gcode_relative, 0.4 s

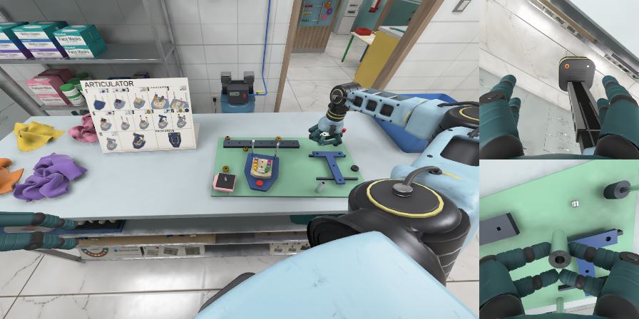R 357 -614 73, -1 -2 -100, -75 -66 2, 14, tips 19 -14 109, 19 16 109, -19 7 105, -19 -8 105. L 350 216 275, 0 0 -100, 0 -100 0, 112, tips 19 66 131, 19 -66 131, -19 -66 131, -19 66 131. Base. Head -33 50. Camera 117 -44 574, 54 -35 -76, -55 -84 0

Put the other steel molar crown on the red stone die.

T1 G91 G1 X11.2 Y59.8 Z-25.7 A0.3 B0.0 C0.0 S0.1
T2 G91 G1 X0.2 Y0.5 Z-0.1
